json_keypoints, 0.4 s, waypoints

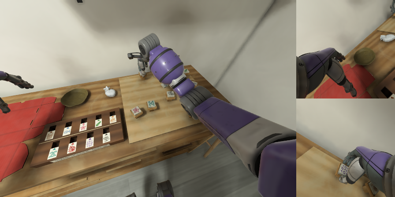R 689 -134 867, 0 0 -100, 100 -5 0, 43, tips 15 18 125, 24 75 125, 6 77 125, -10 41 63. L 549 374 953, 0 0 -100, -99 17 0, 96, tips 15 12 123, 21 -106 124, 4 -106 125, -13 -107 122. Base. Head -16 50. Camera 181 -22 1230, 62 -18 -77, -28 -96 0
{"right": {"points": [688.9, -134.3, 986.7, 657.4, -132.3, 866.7, 720.2, -135.6, 866.6], "thumb": [14.7, 18.0, 124.5], "index": [24.3, 74.7, 125.5], "middle": [6.5, 77.1, 125.4], "ring": [-10.0, 41.1, 62.8]}, "left": {"points": [549.0, 374.5, 1072.9, 491.5, 384.2, 953.0, 605.8, 364.3, 952.7], "thumb": [15.1, 12.0, 123.1], "index": [21.1, -105.7, 124.2], "middle": [4.0, -106.3, 125.3], "ring": [-12.5, -106.9, 121.6]}, "base": [0.0, 0.0, 0.000], "head": [-0.286, 0.874]}

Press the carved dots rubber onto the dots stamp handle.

{"right": {"points": [696.0, -135.1, 1007.6, 675.0, -134.4, 885.4, 736.6, -137.6, 890.5], "thumb": [14.8, 18.1, 124.5], "index": [24.3, 74.3, 125.5], "middle": [6.5, 75.9, 125.6], "ring": [-10.0, 40.0, 65.4]}, "left": {"points": [548.9, 374.3, 1073.2, 491.4, 384.1, 953.3, 605.7, 364.2, 953.0]}}
